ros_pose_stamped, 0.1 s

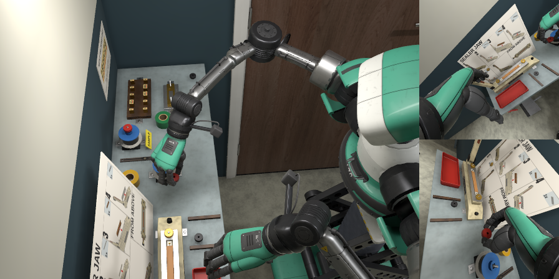R 592 -104 119, 1 0 -100, 64 77 1, 20, tips 15 27 124, 24 62 126, 5 62 125, -10 43 56, -22 42 51. L 481 228 299, 0 0 -100, -99 16 0, 96, tips 15 12 123, 21 -106 124, 4 -106 125, -13 -107 122, -28 -104 102. Camera 589 537 1115, -9 -60 -79, -99 16 0
right_pose: {position: {x: 0.5921, y: -0.1037, z: 0.1190}, orientation: {x: 0.339, y: 0.941, z: 0.002, w: 0.003}}
right_gripper: {position: 0.0197}
right_thumb: {thumb_x: 0.0149, thumb_y: 0.0270, thumb_z: 0.1240}
right_index: {index_x: 0.0236, index_y: 0.0615, index_z: 0.1256}
right_middle: {middle_x: 0.0054, middle_y: 0.0618, middle_z: 0.1250}
right_ring: {ring_x: -0.0097, ring_y: 0.0426, ring_z: 0.0560}
right_little: {little_x: -0.0219, little_y: 0.0418, little_z: 0.0508}
left_pose: {position: {x: 0.4812, y: 0.2278, z: 0.2993}, orientation: {x: -0.647, y: 0.762, z: -0.001, w: 0.000}}
left_gripper: {position: 0.0960}
left_thumb: {thumb_x: 0.0151, thumb_y: 0.0120, thumb_z: 0.1231}
left_index: {index_x: 0.0211, index_y: -0.1057, index_z: 0.1242}
left_middle: {middle_x: 0.0040, middle_y: -0.1062, middle_z: 0.1253}
left_ring: {ring_x: -0.0125, ring_y: -0.1069, ring_z: 0.1215}
left_little: {little_x: -0.0281, little_y: -0.1044, little_z: 0.1022}

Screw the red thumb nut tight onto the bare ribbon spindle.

right_pose: {position: {x: 0.6083, y: -0.1529, z: 0.1182}, orientation: {x: 0.262, y: 0.965, z: 0.001, w: 0.003}}
right_gripper: {position: 0.0048}
right_thumb: {thumb_x: 0.0170, thumb_y: 0.0459, thumb_z: 0.1187}
right_index: {index_x: 0.0218, index_y: 0.0505, index_z: 0.1217}
right_middle: {middle_x: 0.0055, middle_y: 0.0544, middle_z: 0.1220}
right_ring: {ring_x: -0.0099, ring_y: 0.0421, ring_z: 0.0565}
right_little: {little_x: -0.0212, little_y: 0.0410, little_z: 0.0514}
left_pose: {position: {x: 0.4812, y: 0.2279, z: 0.2989}, orientation: {x: -0.647, y: 0.762, z: -0.001, w: 0.000}}
